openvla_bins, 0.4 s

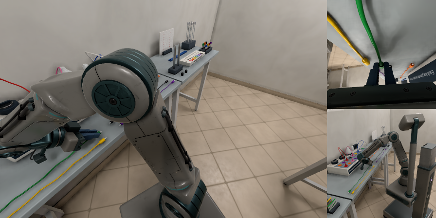R -277 100 508, 45 11 89, -75 -49 44, 11. Base. Camera 451, 0 -73 -69

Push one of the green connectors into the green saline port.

165 83 151 110 112 213 0 128 128 128
